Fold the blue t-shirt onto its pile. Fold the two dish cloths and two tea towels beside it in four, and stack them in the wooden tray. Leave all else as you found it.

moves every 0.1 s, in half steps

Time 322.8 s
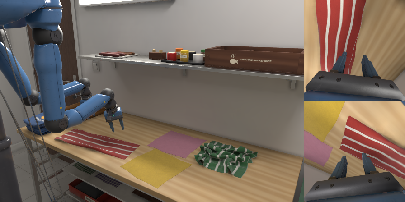C517 R449644578516596524403520488046e395598499 L397644631505600508548490587047e330593578

R487496493504514503500 L535496480502534504500
R486498491504512503500 L535496480504534503500
R486498491504512503500 L536498479504534503500
R486498494504512503500 L536498479504534503500
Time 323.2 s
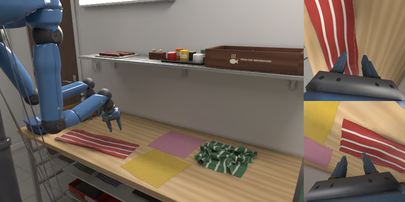C517 R446643577517595525402518498046e393597495 L405644627505599510570490571047e334592578

R486498494502512504500 L536498479504534503500
R486496491502512504500 L538498478502534504500
R487496493504512503500 L539498480502534504500
R487498493504512503500 L541496479503534501500
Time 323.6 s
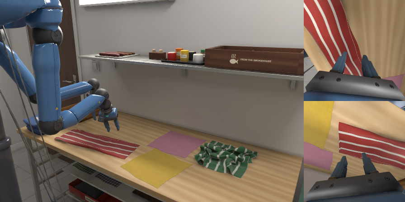C517 R443643575517595526402516508046e392597493 L413643622505599510586490550047e340590578

R489498492504512503500 L540498477503534501500
R489498492504512503500 L540498477504534503500
R488498495504512503500 L541498479504534503500
R488498495504512503500 L543498478502534504500
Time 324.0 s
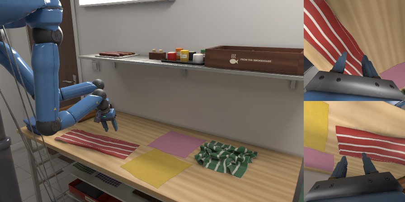C517 R440642574518595527402513517046e390597490 L423643617506599511596492525047e345587577

R488498495502512504500 L543498478502534504500
R491498496502512504500 L544498477504534503500
R491498496504512503500 L544498477504534503500
R491500496505512504500 L543498475504534503500
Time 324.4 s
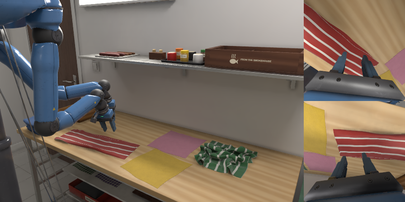C517 R438642573518595527404511527046e390596487 L433643612506599512600494498047e353583577

R489500497505512504500 L543498475503534501500
R492498497504512503500 L545498474501534502500
R493498499503510501500 L546498476502534504500
R493500499504510503500 L541498479504530503500
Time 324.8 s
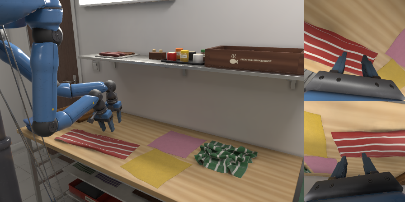C517 R436642572519594528407508535046e389596485 L443643606507599512596497472047e361578576

R495500498502508504500 L532500483503524501500
R497498499501506502500 L525500487501518502500
R497498499 L518498491500512500500
R497500499500502500500 L509498495500506500500
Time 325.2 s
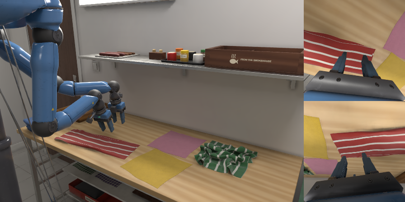C517 R436642572518594528408506539046e389596485 L447643604508599512592498461047e366574576

hold
hold
hold
B501496500
B503486500
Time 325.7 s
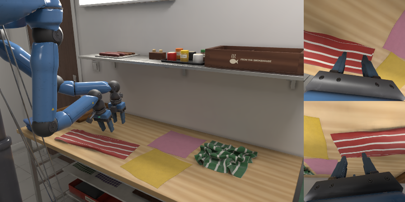C517 R436642572519594528408507540046e389596484 L448642603508599512592498460047e367573576

B506472500
B508462500
B508460500
B507466500
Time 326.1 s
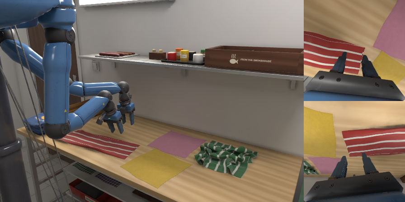C517 R450642567519594528408506540046e403596479 L462643598508599512592498460047e381573570

B504478500
hold
hold
hold
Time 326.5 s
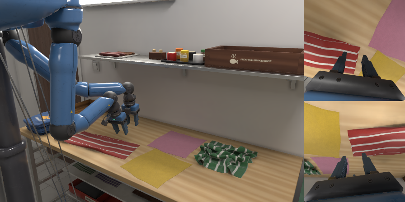C517 R457642564518594528408506540046e409596477 L469643595507599512592499460047e387573568

hold
hold
hold
hold
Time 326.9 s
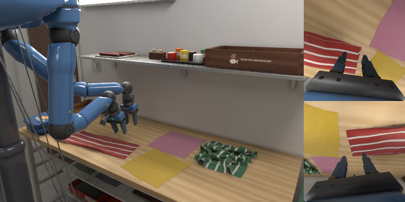C517 R455642565519594528408506540046e408596477 L467643596508599512592498460047e386573569

hold
hold
hold
R496500502 L496500502 B500500500
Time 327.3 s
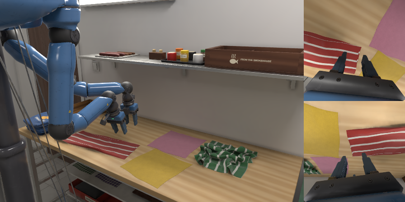C517 R455642565519594528408506540046e409596477 L467643596508599512592498460047e387573568

R502512499e500512500 L502512499e500512500
R505530497e500530500 L505528497e500530500
R504544498e500540500 L504544498e500540500
R500550500e500540500 L500550500e503538501
